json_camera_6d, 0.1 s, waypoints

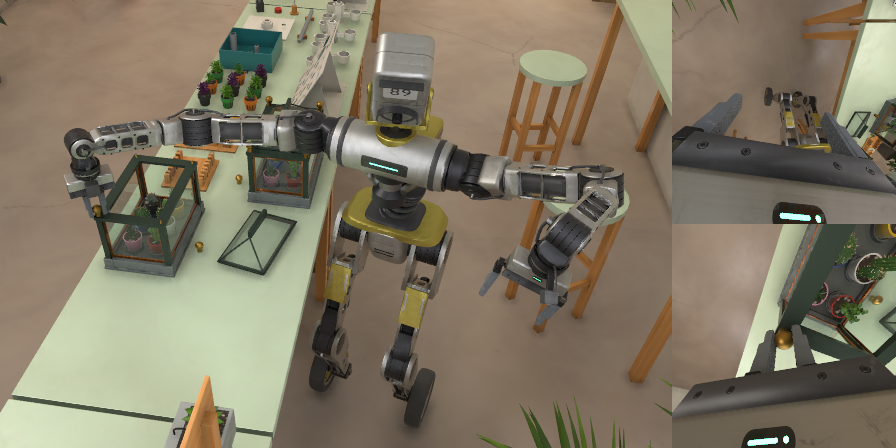R -623 -35 1697, -4 76 65, 88 -29 38, 23. L 343 155 1262, -27 66 70, -88 -46 9, 110. Base. Camera 1315, 4 -75 -66
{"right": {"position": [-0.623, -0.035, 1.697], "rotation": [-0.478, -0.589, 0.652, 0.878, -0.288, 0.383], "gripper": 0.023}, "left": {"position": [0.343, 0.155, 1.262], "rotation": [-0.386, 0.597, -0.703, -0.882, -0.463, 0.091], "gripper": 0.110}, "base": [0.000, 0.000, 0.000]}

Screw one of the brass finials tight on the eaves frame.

{"right": {"position": [-0.623, -0.036, 1.698], "rotation": [-0.215, -0.646, 0.732, 0.976, -0.114, 0.186], "gripper": 0.014}, "left": {"position": [0.344, 0.154, 1.262], "rotation": [-0.385, 0.597, -0.704, -0.884, -0.459, 0.094], "gripper": 0.110}, "base": [0.000, 0.000, 0.000]}
